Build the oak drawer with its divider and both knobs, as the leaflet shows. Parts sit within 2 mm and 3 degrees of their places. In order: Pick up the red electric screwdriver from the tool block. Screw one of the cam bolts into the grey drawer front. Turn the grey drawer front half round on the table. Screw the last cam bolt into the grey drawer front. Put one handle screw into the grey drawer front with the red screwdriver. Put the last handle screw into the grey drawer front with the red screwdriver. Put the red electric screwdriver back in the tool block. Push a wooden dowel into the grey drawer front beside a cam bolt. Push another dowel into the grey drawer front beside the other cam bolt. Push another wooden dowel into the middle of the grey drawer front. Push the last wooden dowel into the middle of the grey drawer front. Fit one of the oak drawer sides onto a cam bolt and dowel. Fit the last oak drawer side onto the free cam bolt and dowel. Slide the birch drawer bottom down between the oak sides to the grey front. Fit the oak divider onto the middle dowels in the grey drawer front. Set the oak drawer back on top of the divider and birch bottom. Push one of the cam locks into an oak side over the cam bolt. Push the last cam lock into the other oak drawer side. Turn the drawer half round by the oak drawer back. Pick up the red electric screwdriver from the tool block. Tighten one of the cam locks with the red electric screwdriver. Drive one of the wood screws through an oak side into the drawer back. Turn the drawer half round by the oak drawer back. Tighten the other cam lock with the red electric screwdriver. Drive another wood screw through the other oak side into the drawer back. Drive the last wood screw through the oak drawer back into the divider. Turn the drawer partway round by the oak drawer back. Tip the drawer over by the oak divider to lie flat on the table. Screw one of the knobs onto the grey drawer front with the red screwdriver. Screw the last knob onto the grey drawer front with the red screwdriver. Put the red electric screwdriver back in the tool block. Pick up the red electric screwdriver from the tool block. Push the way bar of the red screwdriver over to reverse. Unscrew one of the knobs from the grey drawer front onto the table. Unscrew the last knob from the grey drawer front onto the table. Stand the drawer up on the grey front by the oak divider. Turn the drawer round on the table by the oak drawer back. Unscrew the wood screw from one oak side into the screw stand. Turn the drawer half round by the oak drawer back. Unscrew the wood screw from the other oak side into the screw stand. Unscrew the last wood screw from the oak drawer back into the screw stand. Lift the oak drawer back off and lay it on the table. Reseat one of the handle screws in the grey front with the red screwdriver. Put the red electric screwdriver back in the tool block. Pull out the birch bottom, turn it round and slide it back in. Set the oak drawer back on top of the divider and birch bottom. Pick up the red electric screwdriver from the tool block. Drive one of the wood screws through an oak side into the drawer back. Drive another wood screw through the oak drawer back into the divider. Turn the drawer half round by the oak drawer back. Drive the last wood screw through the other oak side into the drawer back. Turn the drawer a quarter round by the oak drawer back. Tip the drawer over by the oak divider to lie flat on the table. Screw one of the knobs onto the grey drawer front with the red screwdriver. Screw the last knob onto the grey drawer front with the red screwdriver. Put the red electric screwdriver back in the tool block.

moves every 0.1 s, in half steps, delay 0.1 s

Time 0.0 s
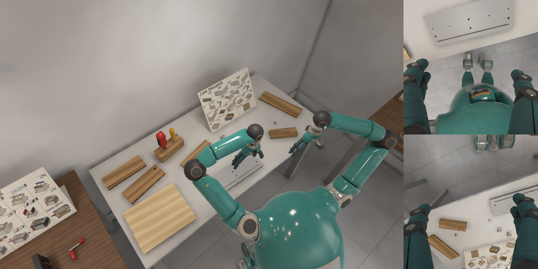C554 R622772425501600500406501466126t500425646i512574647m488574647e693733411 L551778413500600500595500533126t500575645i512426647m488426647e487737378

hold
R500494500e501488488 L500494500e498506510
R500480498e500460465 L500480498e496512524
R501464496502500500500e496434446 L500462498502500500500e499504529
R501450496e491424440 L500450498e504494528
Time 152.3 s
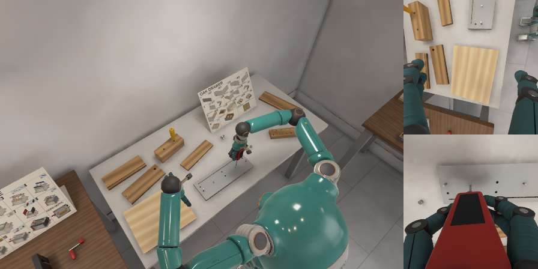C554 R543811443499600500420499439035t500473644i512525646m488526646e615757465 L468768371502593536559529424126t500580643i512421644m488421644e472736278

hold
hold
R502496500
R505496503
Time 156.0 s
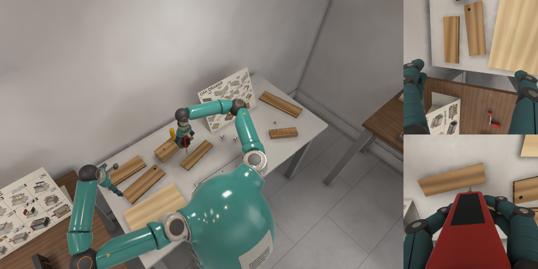C554 R468801459499600500421500439035t500473644i512525646m488526646e541752478 L389768384502593536559528425126t500580643i512421644m488421644e396736291

B510509500
B505504500
hold
hold
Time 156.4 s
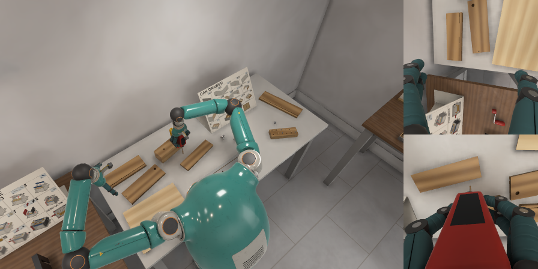C554 R463801460499600500421500439035t500473644i512525646m488526646e535752480 L384768385501593536559528425126t500580643i512421644m488421644e390736292

hold
hold
hold
hold
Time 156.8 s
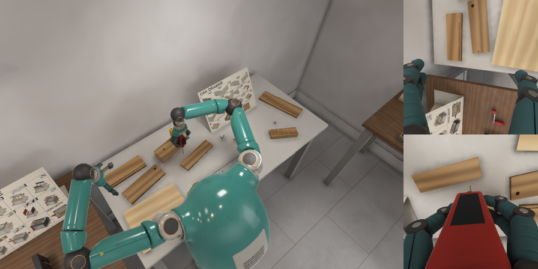C554 R464801460499600500421500439035t500473644i512525646m488526646e535752480 L385768385501593536559529425126t500580643i512421644m488421644e390736292

hold
R496490501500492500500
R487480503500482500500
R476466505500464500500
R470454507500450500500
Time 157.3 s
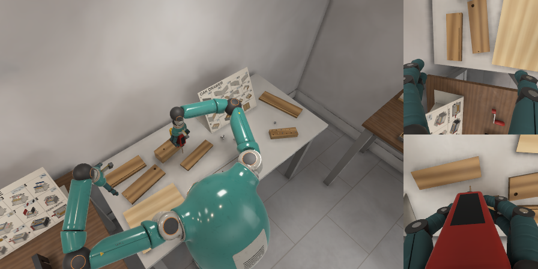C554 R462799461499600500425500434035t500473644i512525646m488526646e534752479 L385768385501593536559529425126t500580643i512421644m488421644e390736292

R465452508500444500500
R463456510500442500500
R463462510500440500500
R463470510500440500500e465474484
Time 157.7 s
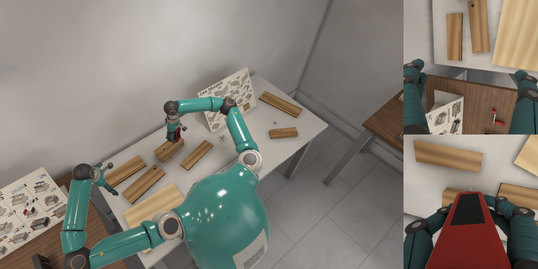C554 R455790462499600500456499410035t500473644i512525646m488526646e527749477 L384768385501593536559529425126t500580643i512421644m488421644e390736292

R461478509500440500500e467470482
R461486509500438500500e467482482
R463498508500438500500e464500485
R463508510500440500500e466506486
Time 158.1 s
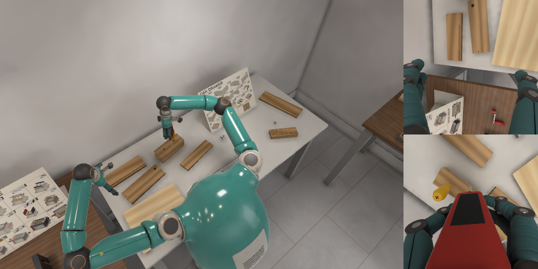C554 R447785465499600499500499400035t500473644i512525646m488526646e519745473 L384768385501593536559529425126t500580643i512421644m488421644e390736292

R463518510500442500500e466512486
R463518508500440500500e467510484
R465528508500440500500e466518486
R467530509500446500500e468520486
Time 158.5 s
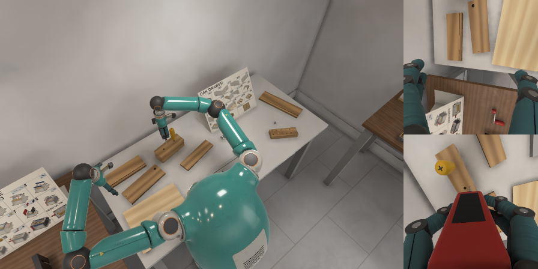C554 R439788467500600499543499410035t500473644i512525646m488526646e512747470 L384768385501593536559529425126t500580643i512421644m488421644e390736292

R476522507500460500500e480512489
R485512503502476500500e492504492
R494504501501490502500
R498498500500496502500
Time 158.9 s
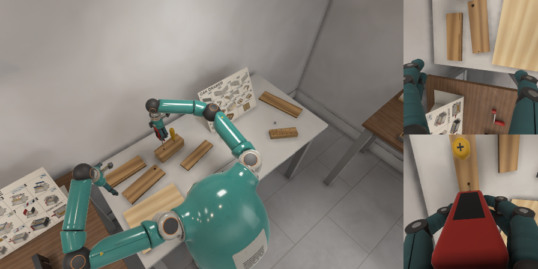C554 R433794468500600499568499427035t500473644i512525646m488526646e507750468 L384768385501593536559529425126t500580643i512421644m488421644e390736292

hold
hold
R500504500
R498510500
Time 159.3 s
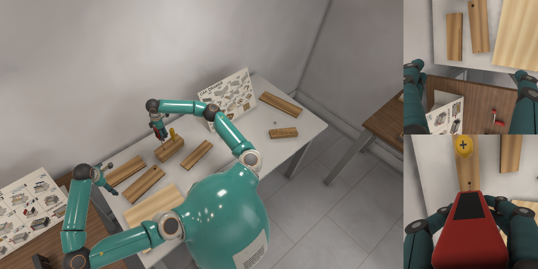C554 R433794468499600499569499428035t500473644i512525646m488526646e507750468 L384768385501593536559529425126t500580643i512421644m488421644e390736292

R496518501
R496520501
R496518501
R496512499
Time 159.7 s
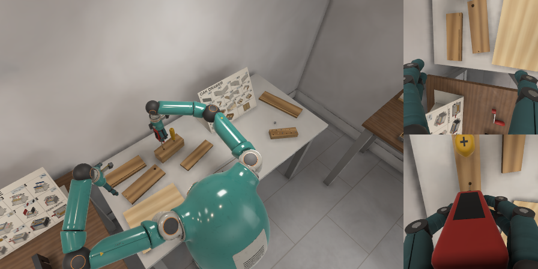C554 R433797468499600499569500428035t500473644i512525646m488526646e506752468 L384768385501593536559529425126t500580643i512421644m488421644e390736292

R498506500
hold
hold
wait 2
R500500500
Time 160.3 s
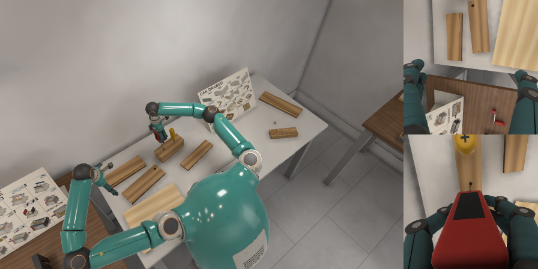C554 R432800468499600499569500428035t500473644i512525646m488526646e506753468 L384768385501593536559529425126t500580643i512421644m488421644e390736292

R500502500
R500506500
R502508500
R500498500
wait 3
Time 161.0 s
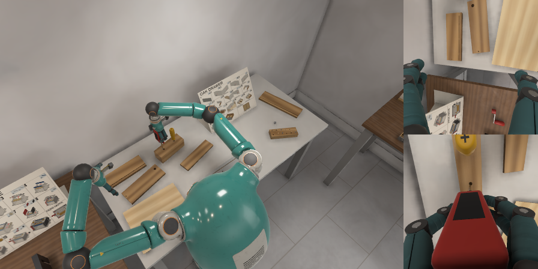C554 R432800468499600499569499428035t500473644i512525646m488526646e506753468 L384768385501593536559529425126t500580643i512421644m488421644e390736292

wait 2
R502496500
R502492500
R504490501
R508492502
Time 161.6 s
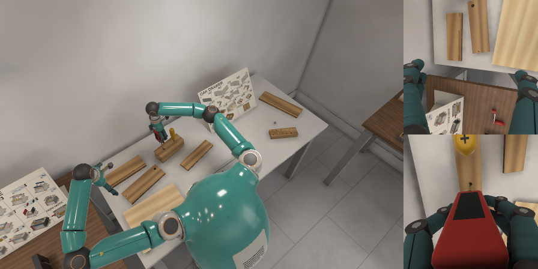C554 R432799469499600499569499428035t500473644i512525646m488526646e506753468 L384768385501593536559529425126t500580643i512421644m488421644e390736292

R509496504
R507498504
hold
hold
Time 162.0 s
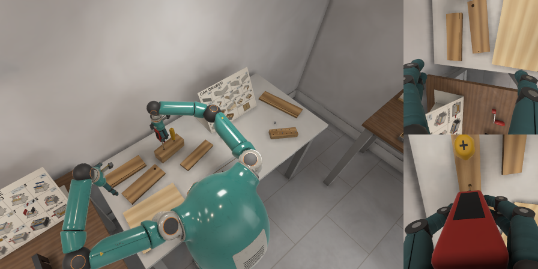C554 R434799469499600499569500428035t500473644i512525646m488526646e507753469 L384768385501593536559529425126t500580643i512421644m488421644e390736292

hold
hold
R500498498
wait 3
R500500500
R500502500
R500506500
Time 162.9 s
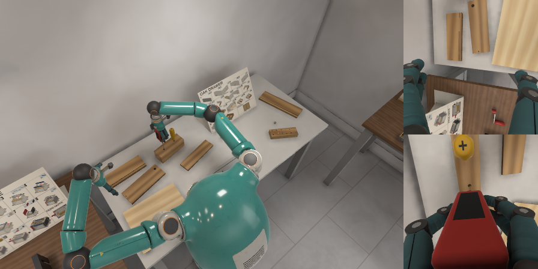C554 R434799469499600499569500428035t500473644i512525646m488526646e508753469 L384768385501593536559529425126t500580643i512421644m488421644e390736292

R500508500
R500508500
R500506500
hold
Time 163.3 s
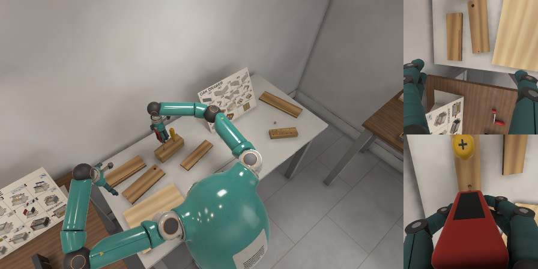C554 R434801469499600499569500428035t500473644i512525646m488526646e508754469 L384768385501593536559529425126t500580643i512421644m488421644e390736292

R500500498
hold
R500498500
hold
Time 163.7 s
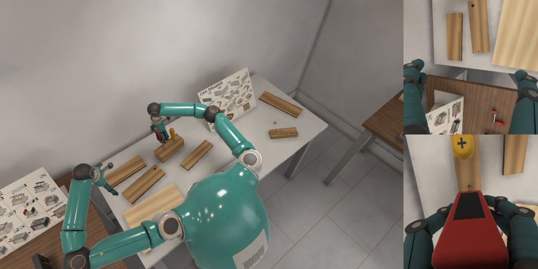C554 R434801469499600499569500428035t500473644i512525646m488526646e508754469 L384768385501593536559529425126t500580643i512421644m488421644e390736292

R500502500
R500510500
R500522500t500542478i500463481
R500532500
R500538498
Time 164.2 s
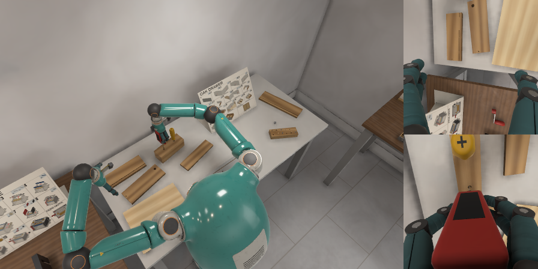C554 R434804469499600499569500428035t500473644i512525646m488526646e508756469 L384768385501593536559529425126t500580643i512421644m488421644e390736292

R500540498
R500534500
R500526500
R500514498
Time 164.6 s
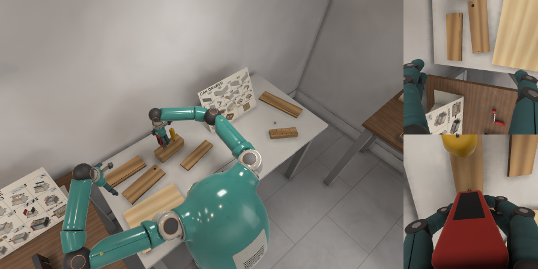C554 R434812469499600499569500428035t500473644i512525646m488525646e508761470 L384768385501593536559529425126t500580643i512421644m488421644e390736292

hold
hold
hold
R500500500t500523492i500480493m500482495
Rt500499500i500499500m500499500
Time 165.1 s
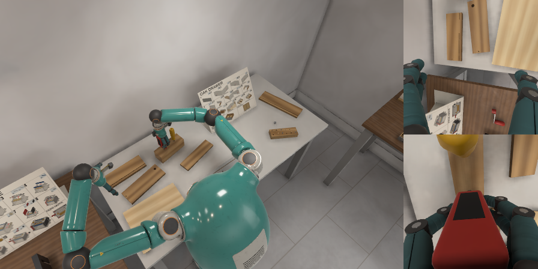C554 R434815469499600499569500428035t500473644i512525646m488525646e508762470 L384768385501593536559529425126t500580643i512421644m488421644e390736292

Rt500499500i500501500m500501500
Rt500498500i500502500m500503500
Rt500498500i500503500m500504500
Rt500493500i500508500m500508500
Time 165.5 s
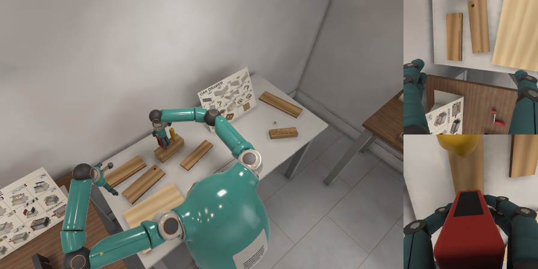C554 R434815469499600499569500428041t500470645i512527646m488528647e508762470 L384768385501593536559529425126t500580643i512421644m488421644e390736292

Rt500493500i500508500
Rt500495500
hold
hold
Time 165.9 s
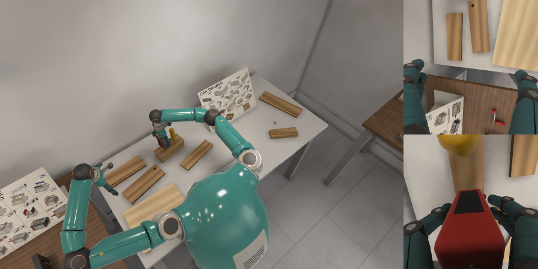C554 R434815469499600499569500428054t500463645i512534646m488535647e508762470 L384768385501593536559529425126t500580643i512421644m488421644e390736292

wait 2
R502490500
R502474500
R500452500
R500436502e495460495
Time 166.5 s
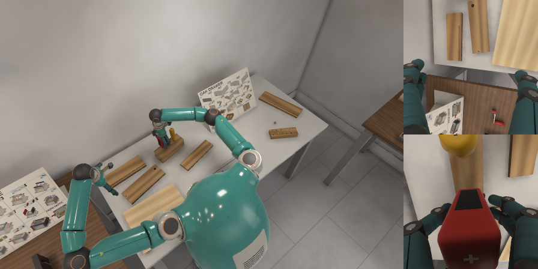C554 R434812469499600499569500428055t500463645i512535646m488535647e508761470 L384768385501593536559529425126t500580643i512421644m488421644e390736292

R498422501e494452492
R500416502e492452490
R500422502
R500428502
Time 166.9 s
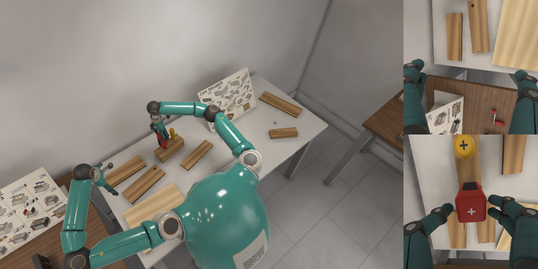C554 R434797469499600499569500428055t500463645i512535646m488535647e507752468 L384768385501593536559529425126t500580643i512421644m488421644e390736292

R500448500
R500466500
R500484500
hold
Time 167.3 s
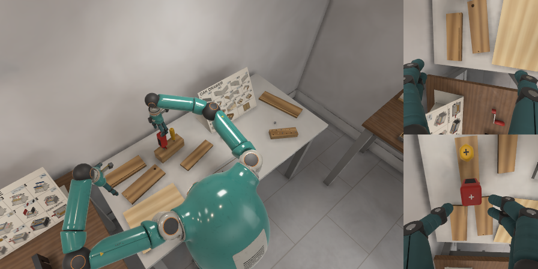C554 R434785469499600499569500428055t500463645i512535646m488535647e506746466 L384768385501593536559529425126t500580643i512421644m488421644e390736292

hold
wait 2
B498498500
B492494500
B484487500
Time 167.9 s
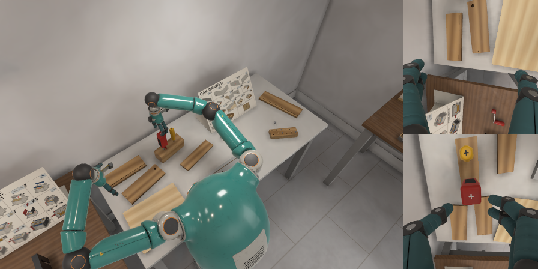C554 R434784469499600499569499428055t500463645i512535646m488535647e506745466 L385768385501593536559528425126t500580643i512421644m488421644e390736292

B476480500
B468474500
R504498499500500500500 B463470500
R502498499 B460468500
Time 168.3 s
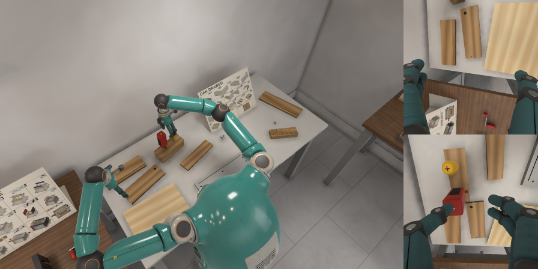C554 R448784466500600499569499428055t500463645i512535646m488535647e518745463 L399768381501593536559528425126t500580643i512421644m488421644e402736289

B458467500
B457466499
B459467499
B463470500
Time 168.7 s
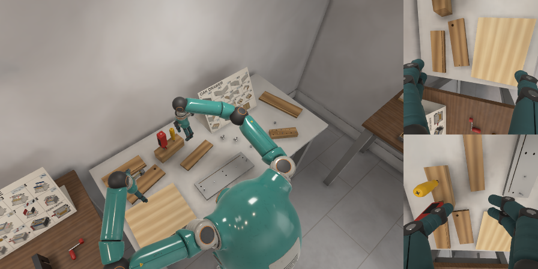C554 R468784461500600499569499428055t500463645i512535646m488535647e540745458 L419768376501593536559529425126t500580643i512421644m488421644e424736284

B469475500
B476481500
B483486500
B491493500
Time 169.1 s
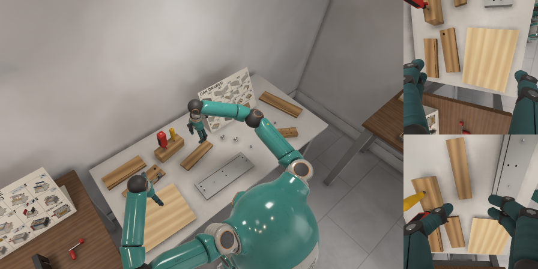C554 R486784457499600499569499428055t500463645i512535646m488535647e558745453 L437768372501593536559529425126t500580643i512421644m488421644e442736279

hold
hold
hold
hold
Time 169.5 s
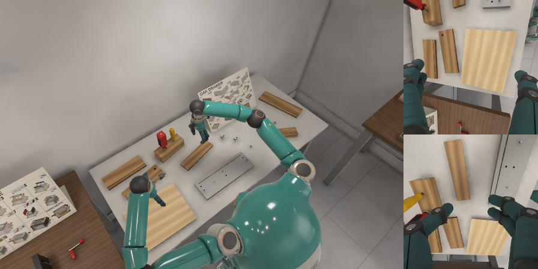C554 R488784456500600499569499428055t500463645i512535646m488535647e561745453 L439768371501593536559529425126t500580643i512421644m488421644e445736279

hold
hold
hold
R502502500t500501501m500499500
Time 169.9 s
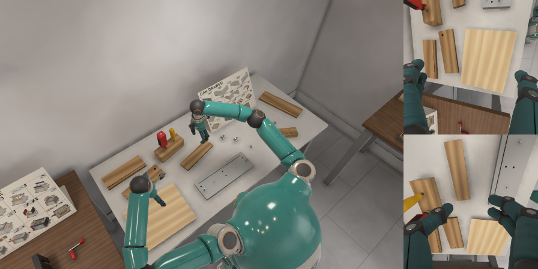C554 R489784456500600499569499428055t500463645i512535646m488535647e560745453 L439768371501593536559529425126t500580643i512421644m488421644e445736279

R517504506500506500500t500509501i500491501m500491500
R536510513500512500500t500512500i500489500m500488500
R566520524500520500500t500512500i500488500m500488500
R591530532498528500500t500512500i500488500m500488500
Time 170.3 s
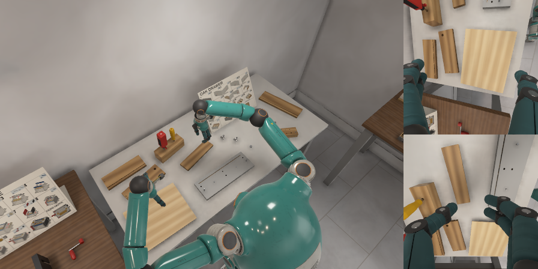C554 R492785457500600499566499425042t500470646i512529647m488529647e564746455 L439768371501593536559529425126t500580643i512421644m488421644e445736279

R606534537498534500500t500506498i500496499m500496499
R612534539499536498500t500520492i500485495m500485495e612518539
R612534539499534498500t500502500i500498500m500499500e615508527
R608534538499534498500t500514495i500489497m500488497
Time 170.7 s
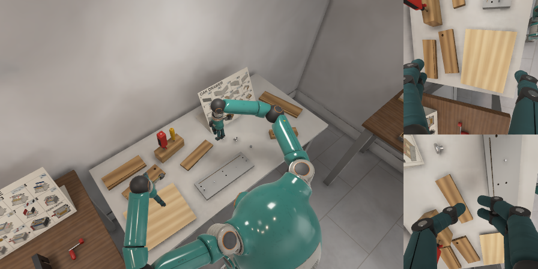C554 R514792465500600498547499412018t500483643i512518645m488518645e586751465 L439768371501593536559529425126t500580643i512421644m488421644e445736279

R610532538499534498500t500493504i500503503m500503503
R612536539499534498500t500506499i500495499m500495499
R612534539498536500500t500491504i500504502m500505502
R610534538498536500500t500494502i500503501m500504501
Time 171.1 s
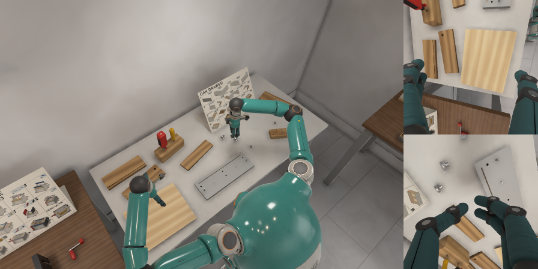C554 R541800474500600498520498402007t500489643i512513645m488512645e611753467 L439768371501593536559529425126t500580643i512421644m488421644e445736279

R612536539499536498500
R612536539499534498500e596484469
R612534539499534498500
R613534537499536498500
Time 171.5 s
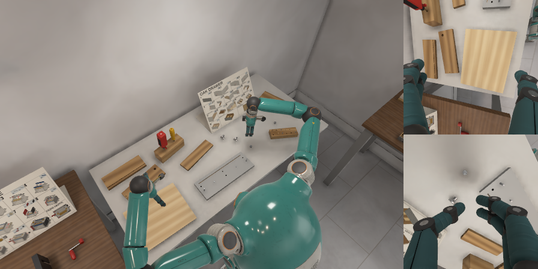C554 R562807481500600496496496400017t500482645i512516646m488516646e633752462 L439768371501593536559529425126t500580643i512421644m488421644e445736279

R611536536499536498500
R612536539499536498500
R614536539498534500500
R612534539498534500500
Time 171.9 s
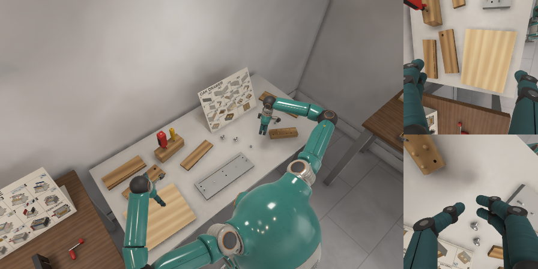C554 R589816490500600495467495406017t500482645i512516646m488517647e649749453 L439768371501593536559529425126t500580643i512421644m488421644e445736279

R610534538500534498500
R609534536500534498500
R609534536499534498500
R611536536499534498500
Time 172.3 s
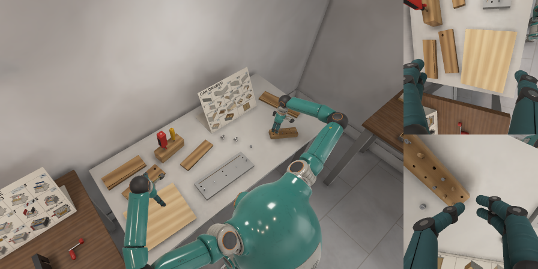C554 R613823498499600494444495417017t500482645i512516646m488517647e658745446 L439768371501593536559529425126t500580643i512421644m488421644e445736279

R606534537500534498500
R599530533500532498500
R575522524500524498500
R546516515500514500500
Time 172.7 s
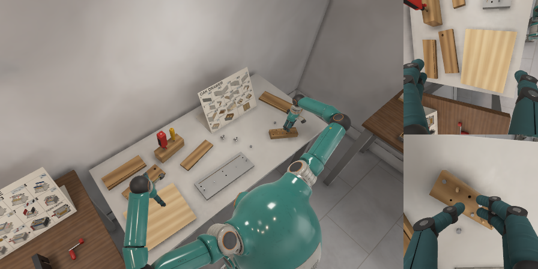C554 R635830505499600494426495433017t500482645i512516646m488517647e660745444 L439768371501593536559529425126t500580643i512421644m488421644e445736279

R521508507500506500500
hold
hold
hold
